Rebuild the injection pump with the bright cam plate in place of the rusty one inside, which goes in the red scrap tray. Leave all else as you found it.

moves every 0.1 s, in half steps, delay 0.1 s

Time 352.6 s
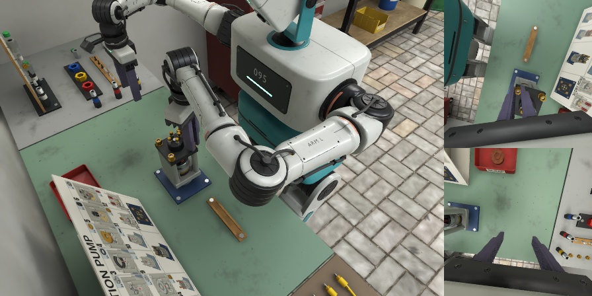C550 R424660449500600500439500579077e448608519 L479663392500600500453500412014e515608328

L498500500500500500509
hold
L500500500500498500500
L502500500500490500500
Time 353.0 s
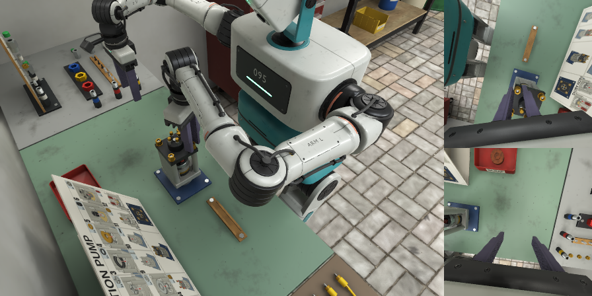C550 R424661449500600500439500579077e448608519 L478663392500600500453500412024e515608328

L502500500500452500500e504488497
L500500500500408500500
L500500500500388500500
L500500500500384500500e504484499
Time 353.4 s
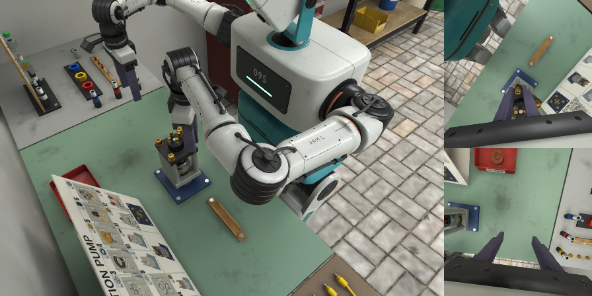C550 R424660449500600500439500579077e448608519 L478663392500600500498500400023e516606328

L500500500500384500500
L500500500500384500500
L500500500500384500500e504480503
L500500500500384500500
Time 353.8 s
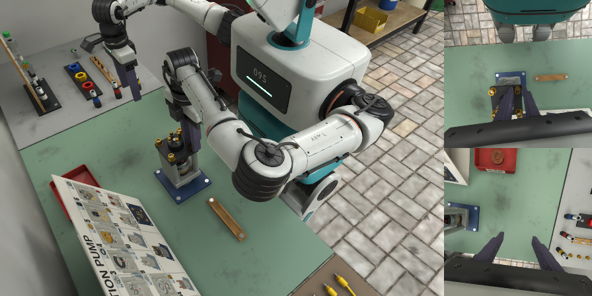C550 R424660449500600500439500579077e448608519 L478663392500600500575500434023e516603328

L500500500500384500500
L500500500500384500500e506476503
L500500500500384500500
L500498500500384500500
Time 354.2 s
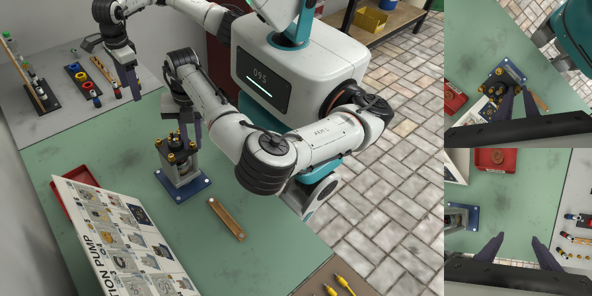C550 R424661449500600500439500579077e448608519 L478663392500600500599500515023e518599328

L500500500500384500500e505474505
L500500500500382500500
L500500500500384500500
L500500500502384500500e507474507
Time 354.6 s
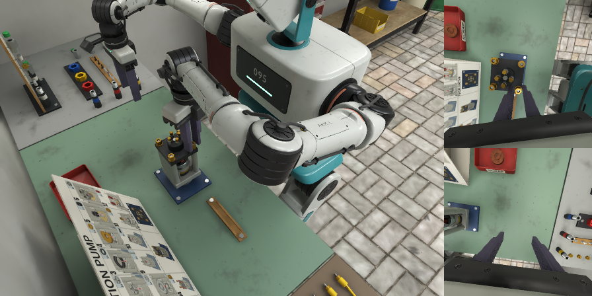C550 R424660449500600500439500579077e448607519 L478663392500600500552501586023e519593329

L500500502502384500500
L500500500500384498500
L500500500500384498500e509470511
L500498500500384500500
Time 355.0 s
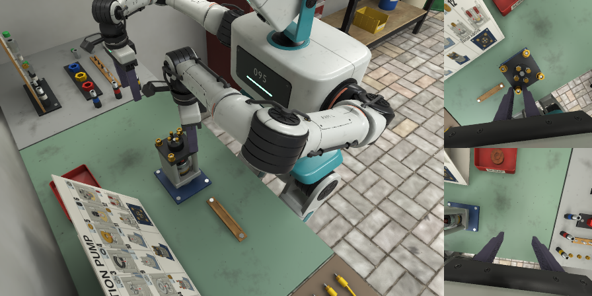C550 R424660449500600500439500579077e448608519 L478663392500600500468500595023e520588330

L502500500500384500500
L500500500500384500500e512466514
L500500500500384500500
L500500500500392500500
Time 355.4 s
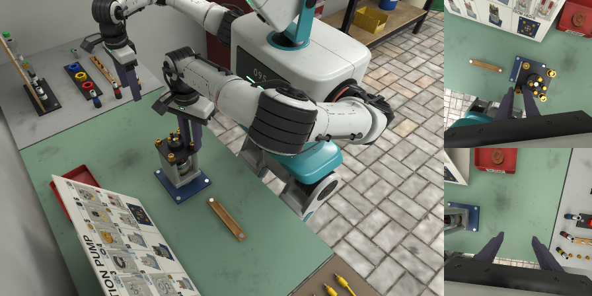C550 R424660449500600500439500579077e448608519 L478663392500600500407500536023e523581333

L500500500500432500500
hold
hold
hold
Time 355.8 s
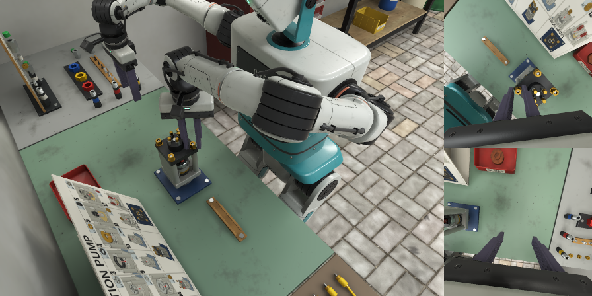C550 R424660449500600500439500579077e448608519 L478663392500600500400500496023e524577336

L500500500500500502477
hold
L500500500500500500500
hold
hold
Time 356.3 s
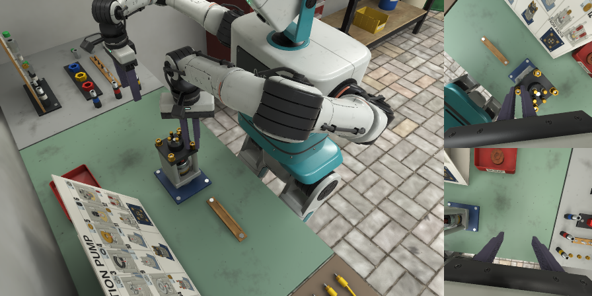C550 R424660449500600500439500579077e448608519 L478663392500600500400500496014e524577335

hold
L500500500500528500500e498504498
L500500500500574500500
L500500500500608500500
L500500500500618498500e488534484
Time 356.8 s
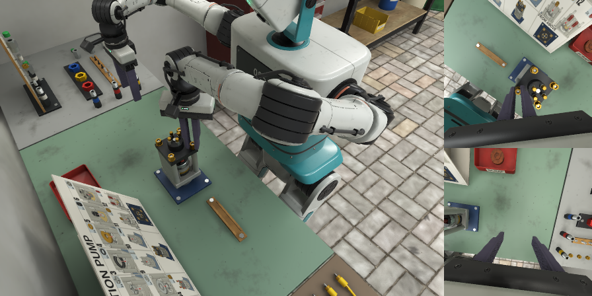C550 R424660449500600500439500579077e448608519 L478663392500600500402500521014e523578334

L502500500500618498500
L502500500500620500500
L502500500500620500500e491530489
L502500500500620500500
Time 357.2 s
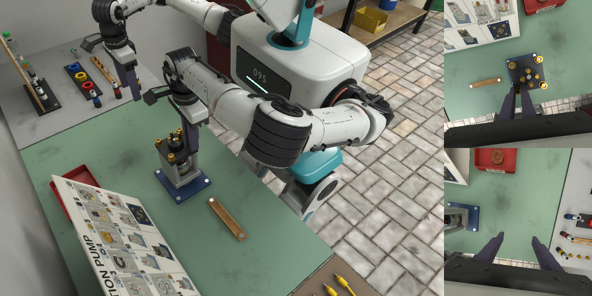C550 R424661449500600500439500579077e448608519 L478663392500600500455500589014e521586331

L502500498500620500500
L502500498498620500500e493524495
L502500498498618500500
L502500498498618500500
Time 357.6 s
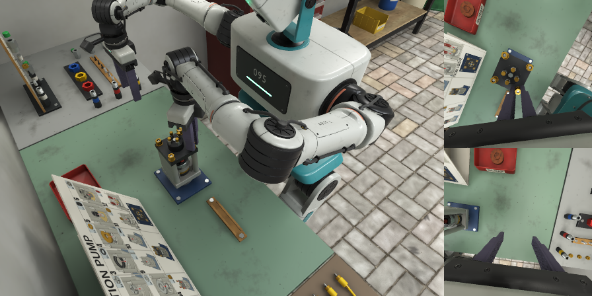C550 R424661449500600500439500579077e448608519 L478663393500600500542500591014e519593329

L502500498498620500500e495522495
L503500496498620500500
L501500496498620500500
L501500496498620500500e496518497
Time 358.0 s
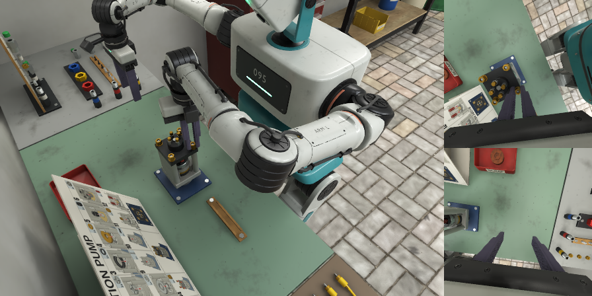C550 R424660449500600500439500579077e448608519 L478663393500600500597500524014e518598328

L501500496500620500500
L501500496500620500500
L501500496500618502500e496516499
L498500498500618502500
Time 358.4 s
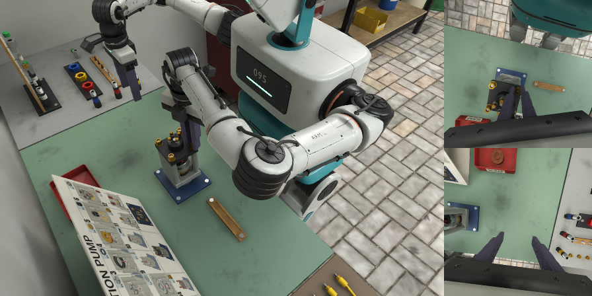C550 R424661449500600500439500579077e448608519 L479663393501600500579500438014e516603328

L498500498500620502500
L498500498500620502500e498512500
L498500498500594500500
L500500498500548500500
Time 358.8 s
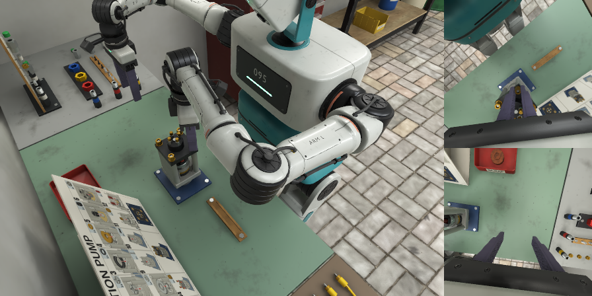C550 R424661449500600500439500579077e448608519 L478663392500600500503500400016e516606328

hold
L502500498500504500500
hold
hold
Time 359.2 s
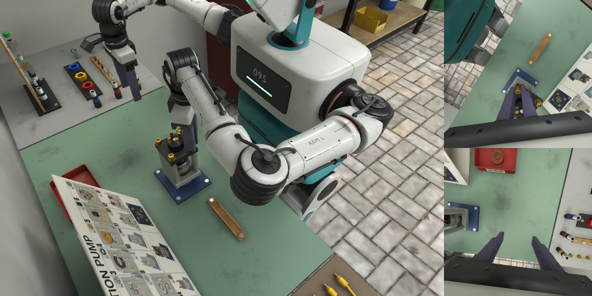C550 R424660449500600500439500579077e448608519 L478663392500600501482500402016e516607328

L502500498498500500510
L502500498498500500508
hold
hold
